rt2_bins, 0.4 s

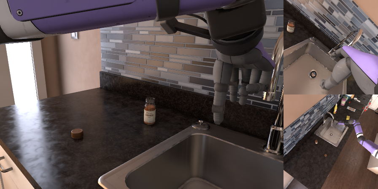R 570 -346 213, 9 3 -100, 99 5 9, 83, tips 15 0 123, 24 97 121, 6 99 124, -9 31 77, -18 32 69. Camera 190 -484 341, 70 66 -28, 69 -72 2

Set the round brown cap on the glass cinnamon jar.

0 158 193 107 132 110 137 45 128 126 128 128 127 128 128 127 128 128 128 129 128 128 129
